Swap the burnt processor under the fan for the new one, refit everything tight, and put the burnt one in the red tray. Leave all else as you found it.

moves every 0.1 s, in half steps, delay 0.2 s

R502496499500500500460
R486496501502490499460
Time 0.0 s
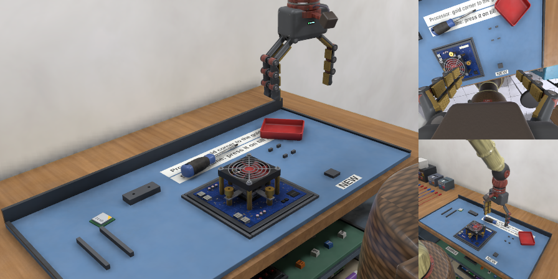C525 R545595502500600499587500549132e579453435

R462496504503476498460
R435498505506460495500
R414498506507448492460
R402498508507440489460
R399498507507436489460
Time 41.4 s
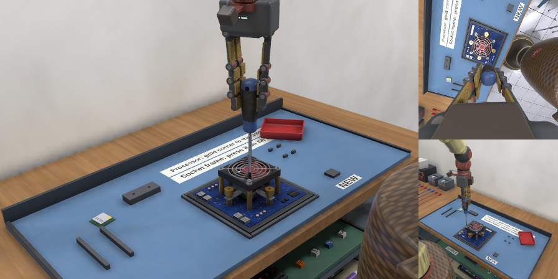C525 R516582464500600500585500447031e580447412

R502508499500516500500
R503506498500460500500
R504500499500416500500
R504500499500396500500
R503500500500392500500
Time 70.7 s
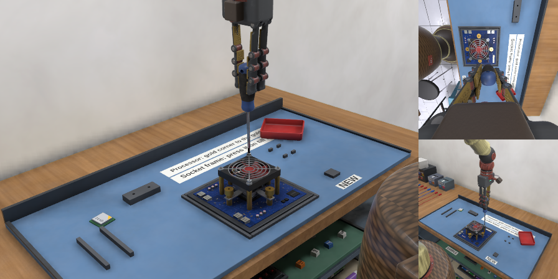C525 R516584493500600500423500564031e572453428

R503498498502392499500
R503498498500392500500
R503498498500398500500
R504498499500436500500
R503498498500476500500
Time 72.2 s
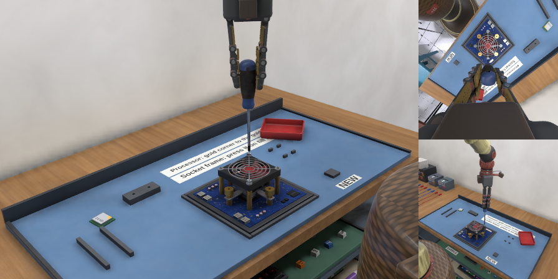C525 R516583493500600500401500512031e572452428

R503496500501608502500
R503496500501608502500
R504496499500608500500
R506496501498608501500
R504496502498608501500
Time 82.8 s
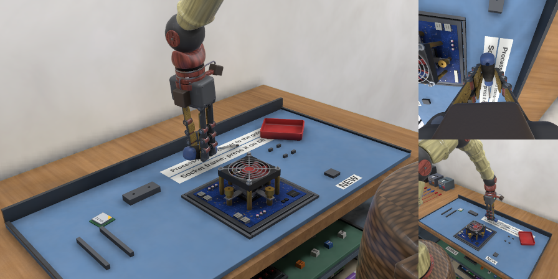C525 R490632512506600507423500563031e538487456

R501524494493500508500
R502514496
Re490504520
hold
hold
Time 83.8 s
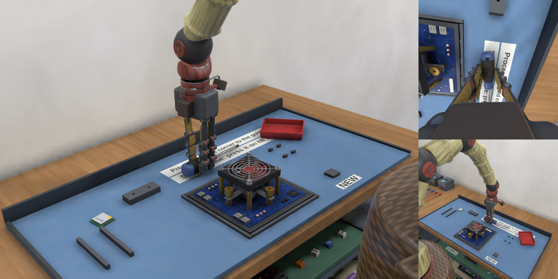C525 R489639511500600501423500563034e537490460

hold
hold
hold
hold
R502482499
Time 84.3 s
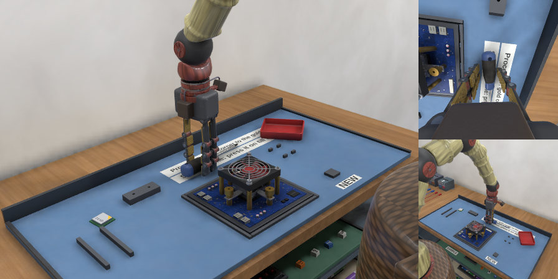C525 R489639511500600500423500563045e538490460

R503466498
R503454498
R503452498499508498500
R501444502500542500500
R503438500498580501500
R509438495498600501500
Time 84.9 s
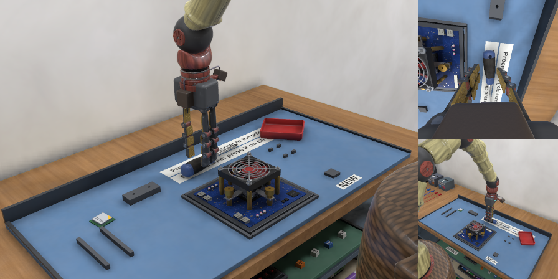C525 R489632511500600500424500565045e540485458

R520446490498604501472
R534464481500604500500
R546480474499606498500
R555492470497606500500
R558494467498606501500
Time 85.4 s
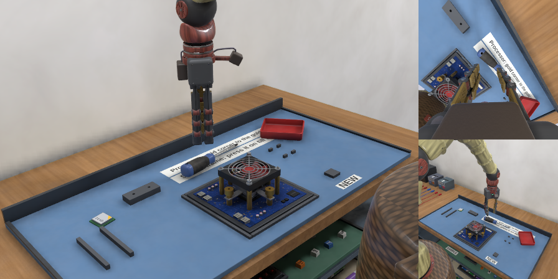C525 R492618509499600501498499600045e546476453

R560498466498606501500
R561498465499604498500
R561496468499604498500
R558498467498602501500
R546502474498590501500
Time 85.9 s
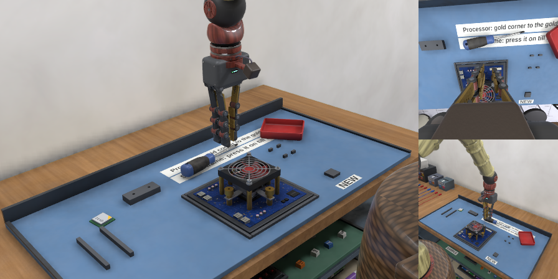C525 R507618501500600500582500558017e554469447

R534508481499572498500
R517510492499542498500
R505508496
R502502499500502500500
hold
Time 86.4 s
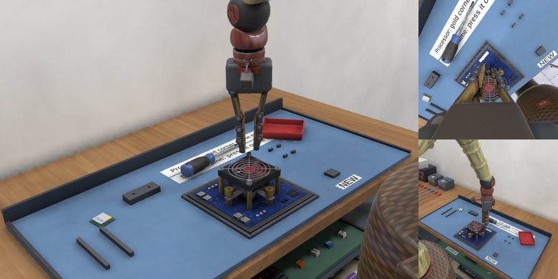C525 R517620495500600500599500490017e558467445

hold
hold
R503502500
R501506502
R500508500
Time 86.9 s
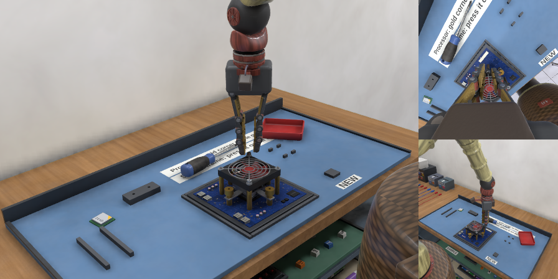C525 R517620495500600500599500490017e558467445

R502506499
R503504498
hold
hold
R503496500500500500483
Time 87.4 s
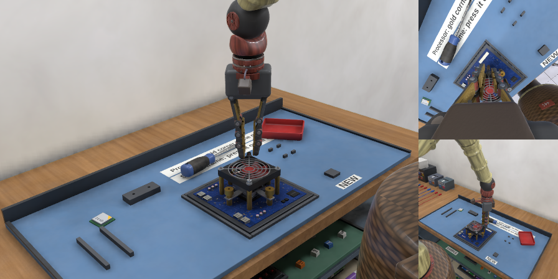C525 R517622495500600500599500490017e557468446

hold
hold
hold
hold
hold
hold
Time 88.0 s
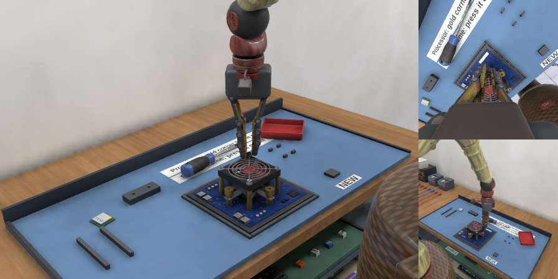C525 R517622495500600500599500490009e557469446

hold
hold
hold
R500496497500454500500
R498496497500408500500
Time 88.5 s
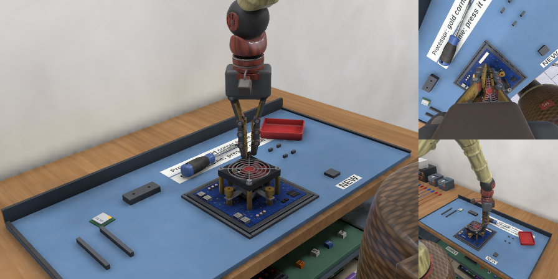C525 R517622495500600500599500490008e557469446

R498496497500388500500
R496496495500394500500
R499494496500432500500
R502492499500474500500
hold
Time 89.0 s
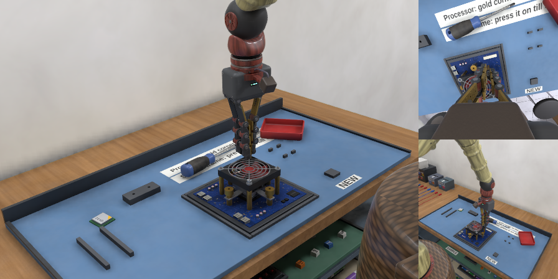C525 R516622495500600500582500558008e557469446

hold
R503496500
hold
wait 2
R503478498
R500460497
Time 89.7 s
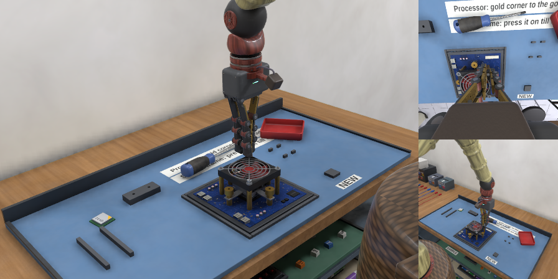C525 R516622495500600500575500567008e557468446

R490458497
R478470494
R449484494
R423494492
R405498488
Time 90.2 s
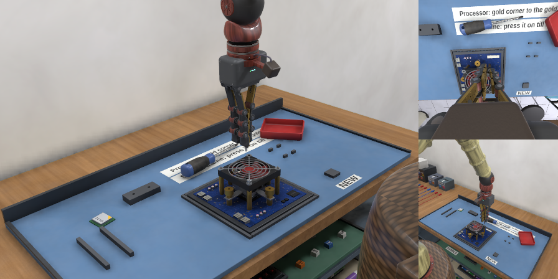C525 R513615494500600500575500566008e558465443

R398498486
R396496487
R396494487
R398494486
R401496486
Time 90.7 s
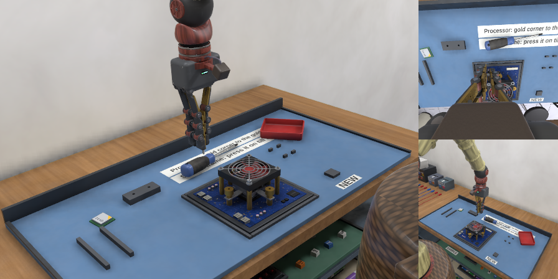C525 R485614491501600500575499566008e542473443

R416502490
R435510492
R458528495
R478548497
R494558499
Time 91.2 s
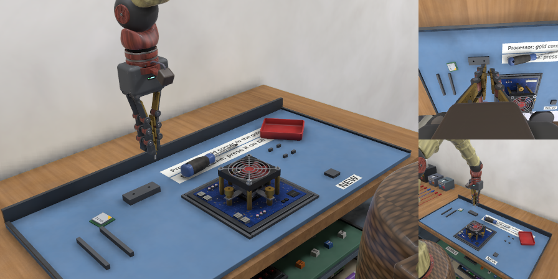C525 R464616489501600500575499566008e532479443

R502556499
R504540499
R504522499
R503504500
hold
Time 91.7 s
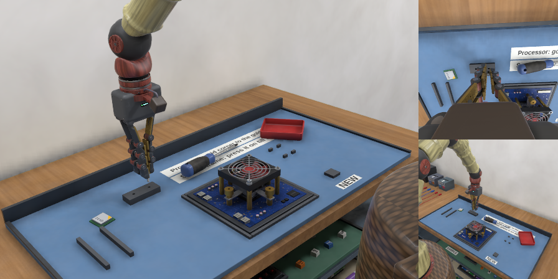C525 R461630488501600500575500566008e526488445

R502496499
hold
hold
hold
R504500502
R504504502
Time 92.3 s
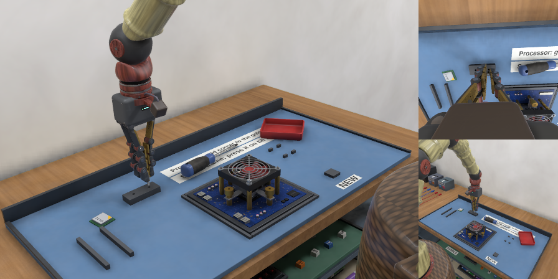C525 R460631488500600500575500566008e525489446

R504506502
R504504502
R503502500
hold
hold
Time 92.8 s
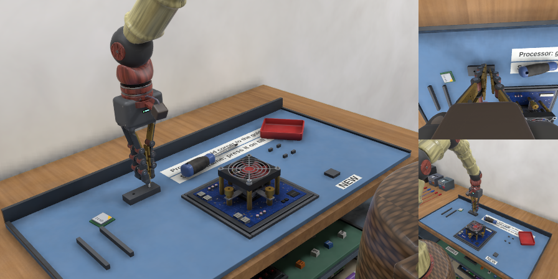C525 R461633489500600500575500566008e525490446

hold
R503502500
R503508500
R503512500
R502510499
hold
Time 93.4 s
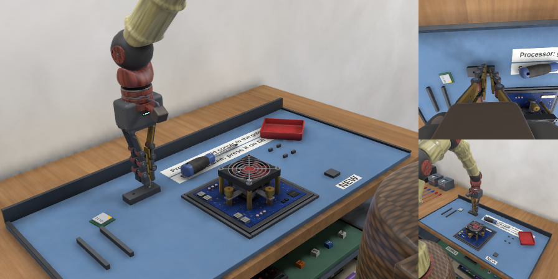C525 R461634489500600500575500566008e524491447

R503498498
hold
hold
R503496500500500500510
hold
hold
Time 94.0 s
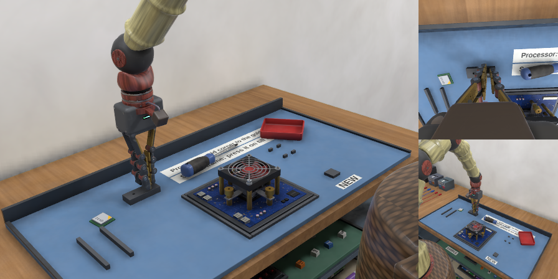C525 R461636489500600500575500566008e524492447

hold
hold
hold
hold
hold
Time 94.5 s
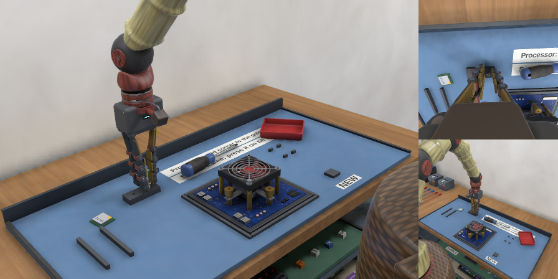C525 R461636489500600500575500566018e524492447

R502488499
R502474499
R502446499501510502500
R506426498500520503500
R512424496498524501500
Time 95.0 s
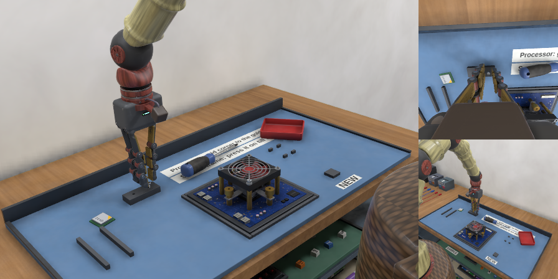C525 R461633489500600500575500566018e524491447

R521438491499524498500
R539460485499526498500
R563478474500526500500
R586490464500530500500
R599494458500534500500
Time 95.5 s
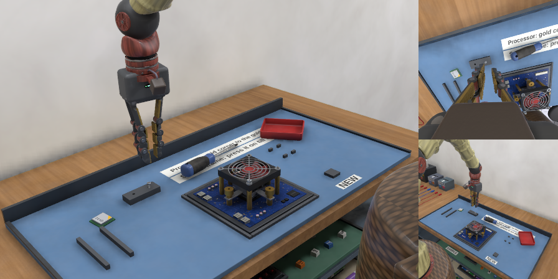C525 R466618487500600500588500547018e532480442

R605496456499534498500
R607498455499534498500
R605498456499536498500
R604498457499536498500
R598498459499532498500
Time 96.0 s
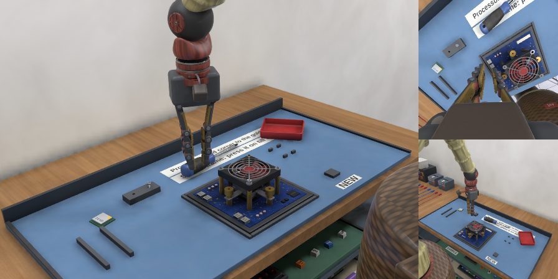C525 R493617475499600500598501518018e546468436

R590498463499528498500
R566502471500524500500
R542508482499518498500
R519510492
R506508498
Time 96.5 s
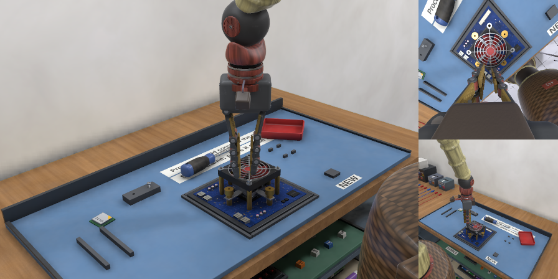C525 R514618466499600500600501492018e559461429

hold
hold
hold
R503502500
R503506500
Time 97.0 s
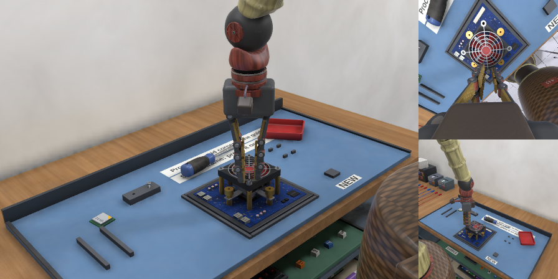C525 R515620466500600500599500490018e559462430

R503508500
R500506500
R502504499
hold
hold
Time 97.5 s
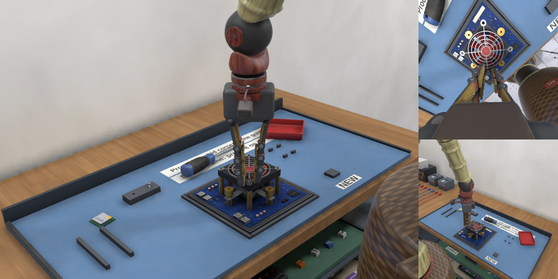C525 R515622466500600499599500490018e558463431

R503498500500500500482
hold
hold
hold
Re488494507
R503496498
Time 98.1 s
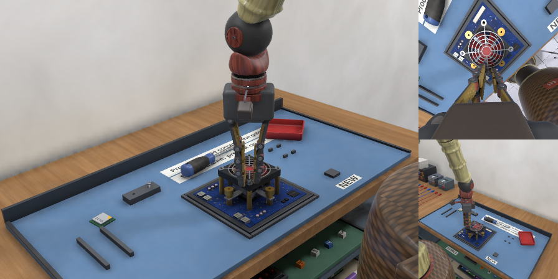C525 R515622466500600500600500490013e558463431

hold
hold
hold
hold
R500496497500454500500
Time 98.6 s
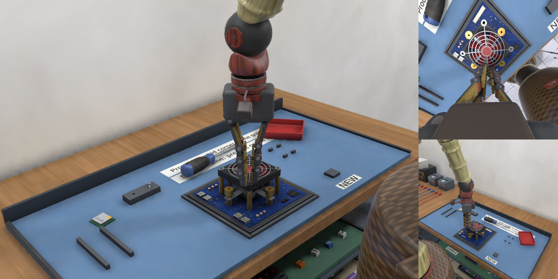C525 R515622466500600500599500490008e557463432

R499496498500408500500
R498496497500388500500
R498496497501394502500
R500494497500432500500
R502492499
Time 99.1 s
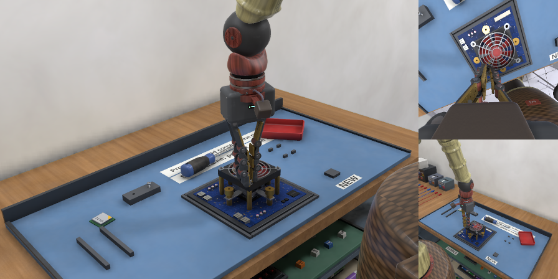C525 R514622466500600500591500541008e557463431

R503492498500496500500
hold
hold
hold
hold
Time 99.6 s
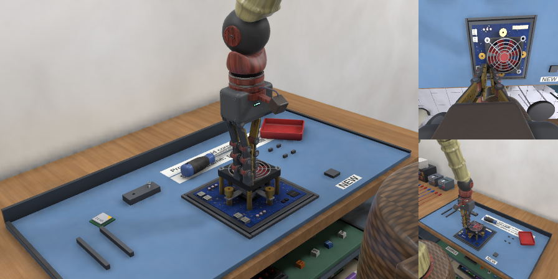C525 R514621465500600500574500567008e557462431

hold
R501498502
hold
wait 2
R503478498
R502460499
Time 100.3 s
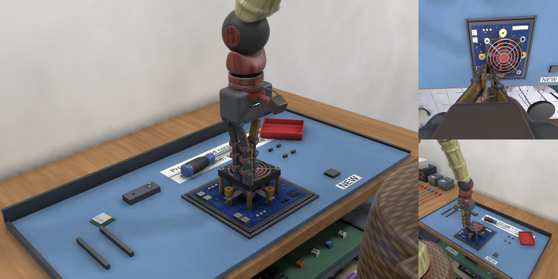C525 R514622466500600500575500567008e557463431

R491458502
R479470506
R453484514
R431494518
R412498523
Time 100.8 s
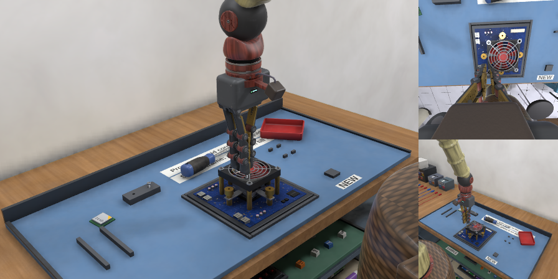C525 R512615466500600500575500567008e559460428

R403496525
R403496525
R403494525
R404496524
R403496525
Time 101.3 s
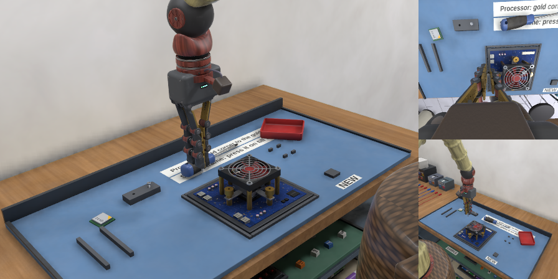C525 R488614472501600500575499567008e546466433

R404496524
R407496524
R425502521
R444512516
R466530509
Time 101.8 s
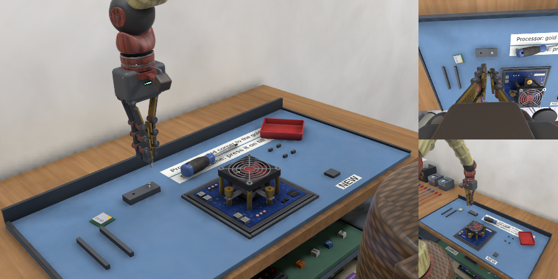C525 R462614479501600500575499567008e531477438

R484548505
R497558500
R500554500
R504538499
R504520499
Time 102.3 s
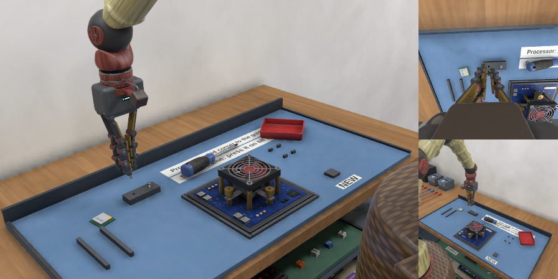C525 R453626482500600500575500567008e522489442

R504504499
hold
hold
hold
R503502500
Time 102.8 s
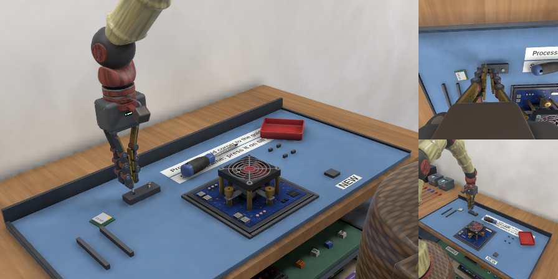C525 R453631482500600500575500567008e521490442

R501506502
R501506502
R503504500
hold
R504498499
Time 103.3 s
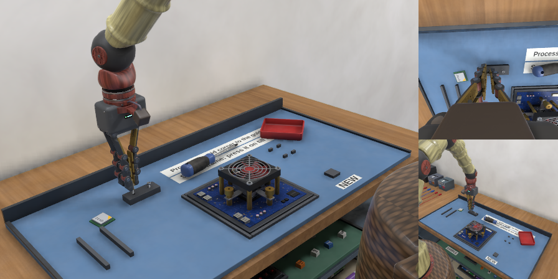C525 R453633482500600500575500567008e521492443

hold
hold
R502504499
R502510499
R503512500
R503508500
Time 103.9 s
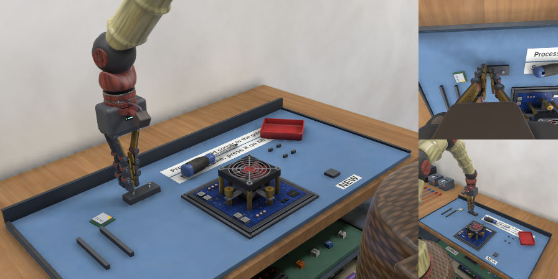C525 R453634482500600500575500567008e521492443

R503504500
hold
hold
R502498499500500500510
hold
hold
